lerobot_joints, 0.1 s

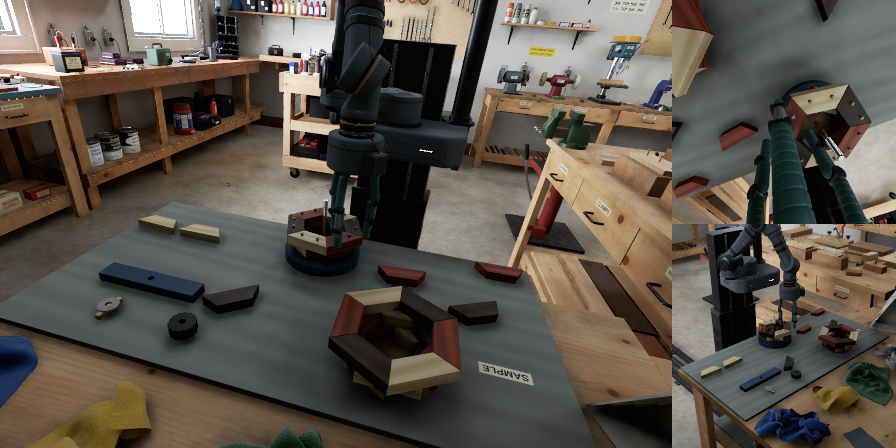R joints 58 -82 33 116 -9 35 -10, 451 0 111, 0 0 -100, 42 -91 0, 68. Torso joints 852. Base. Camera 1058 161 459, -85 -26 -47, -33 94 8
{"j1.pos": 58.4, "j2.pos": -82.0, "j3.pos": 33.4, "j4.pos": 116.1, "j5.pos": -9.4, "j6.pos": 35.4, "j7.pos": -9.8, "grip.pos": 53, "t1.pos": 851.9, "forward.pos": 0.0, "left.pos": 0.0, "turn_left.pos": 0.0}

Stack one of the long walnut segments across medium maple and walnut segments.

{"j1.pos": 54.4, "j2.pos": -81.6, "j3.pos": 30.7, "j4.pos": 114.3, "j5.pos": -10.7, "j6.pos": 40.5, "j7.pos": -11.5, "grip.pos": 53, "t1.pos": 851.9, "forward.pos": 0.0, "left.pos": 0.0, "turn_left.pos": 0.0}
